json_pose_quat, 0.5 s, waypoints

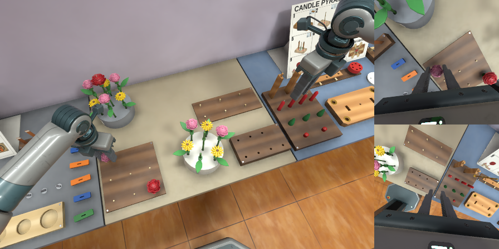R 591 -342 247, 1 0 -100, 31 -95 0, 26. L 651 300 58, 0 0 -100, -45 -89 0, 40. Base. Camera 298 90 793, 47 -12 -88, -29 -96 -2
{"right": {"position": [0.591, -0.342, 0.247], "rotation": [0.000, 0.988, 0.157, 0.004], "gripper": 0.026}, "left": {"position": [0.651, 0.300, 0.058], "rotation": [0.000, 0.973, -0.230, 0.001], "gripper": 0.040}, "base": [0.000, 0.000, 0.000]}

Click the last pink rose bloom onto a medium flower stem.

{"right": {"position": [0.591, -0.343, 0.247]}, "left": {"position": [0.582, 0.117, 0.159], "rotation": [0.000, 0.968, -0.251, -0.004], "gripper": 0.032}}
